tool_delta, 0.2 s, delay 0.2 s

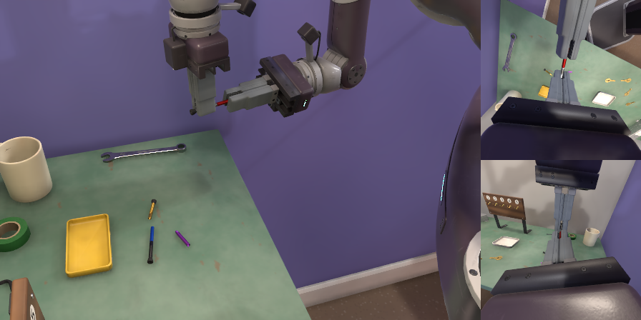R -9 405 663, -86 0 -50, -48 -28 83, 5. L -54 397 637, 3 100 2, 50 0 -86, 5. Camera 614, 0 62 78, 100 -1 0

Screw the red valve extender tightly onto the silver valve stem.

R500501500500500462515 L500500500500500500495
